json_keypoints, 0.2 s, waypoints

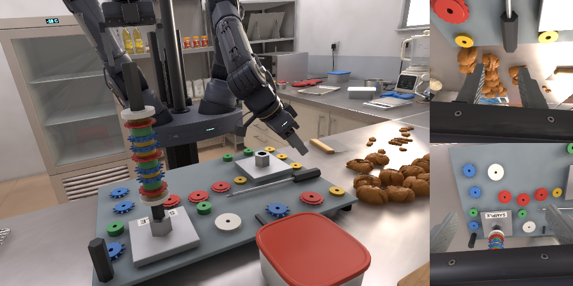R 404 -189 1191, 0 0 -100, 0 100 0, 110. L 586 152 943, 12 58 -81, -98 21 1, 42. Base. Camera 1092 -259 1213, -88 32 -36, 37 92 -8
{"right": {"points": [403.8, -189.2, 1310.8, 403.6, -254.1, 1190.8, 403.7, -124.1, 1190.9]}, "left": {"points": [572.1, 82.8, 1039.7, 556.2, 158.4, 942.8, 616.6, 145.4, 942.4]}, "base": [0.0, 0.0, 0.000]}

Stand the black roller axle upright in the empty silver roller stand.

{"right": {"points": [403.8, -189.2, 1310.8, 403.7, -254.1, 1190.8, 403.8, -124.1, 1190.8]}, "left": {"points": [575.5, 85.7, 1007.8, 551.0, 164.1, 915.1, 612.6, 158.9, 915.0]}}
